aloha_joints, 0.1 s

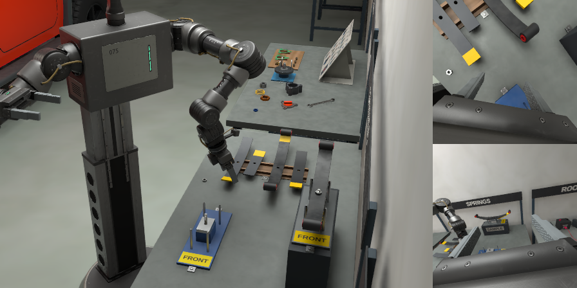R joints 10 58 54 125 -73 21 -94, 434 -429 574, 75 66 -7, 66 -75 6, 110. L joints 94 5 -128 105 -73 -8 84, 463 183 140, 9 34 -94, 97 -26 0, 84. Torso joints 923. Camera 1709 -862 1169, -69 54 -49, 62 78 0
[1.632, 0.091, -2.238, 1.824, -1.270, -0.146, 1.460, 0.76, 0.169, 1.020, 0.936, 2.182, -1.266, 0.374, -1.635, 1.00, 0.923]

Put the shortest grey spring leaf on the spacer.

[1.622, 0.226, -2.260, 1.935, -1.269, -0.176, 1.605, 0.76, 0.172, 1.023, 0.935, 2.183, -1.265, 0.373, -1.631, 1.00, 0.922]
